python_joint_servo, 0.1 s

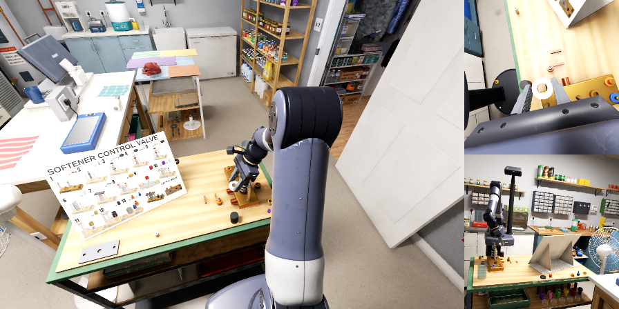R joints 13 38 91 30 64 57, 483 2 159, -3 47 -88, 100 6 -1, 41. Torso joints 578. Base. Camera 22 132 759, 71 -19 -68, -25 -97 0
arm.servo_j([0.233, 0.656, 1.590, 0.521, 1.113, 0.988])
arm.gripper.move(0.041)
torso.move(0.578)
base.move(0.000, 0.000, 0.000)

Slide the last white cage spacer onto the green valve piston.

arm.servo_j([0.283, 0.654, 1.460, 0.481, 1.248, 1.016])
arm.gripper.move(0.031)
